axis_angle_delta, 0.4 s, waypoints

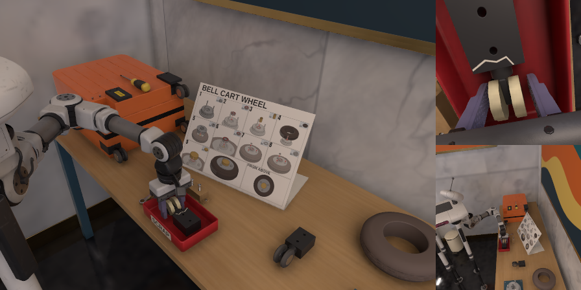R 530 -253 19, 0 1 -100, -86 51 0, 51. Base. Camera -142 -635 745, 79 28 -55, 33 -94 0

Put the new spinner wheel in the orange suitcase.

position: 0.2 -0.3 4.6; rotation: -0.06 0.05 1.00 1.0
base: 0.0 0.0 0.0
